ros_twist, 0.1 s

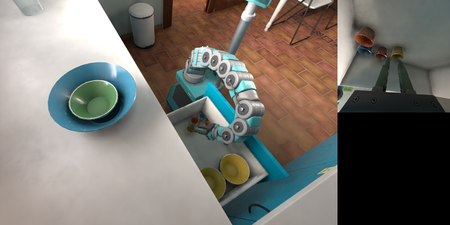R 318 420 583, 20 -63 -75, 93 36 -5, 22. Camera 664 649 1418, -26 -41 -87, -88 47 4

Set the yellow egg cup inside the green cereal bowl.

twist: {linear: {x: 0.093, y: -0.001, z: 0.035}, angular: {x: 0.16, y: 0.04, z: 0.00}}
gripper: {position: 0.022}
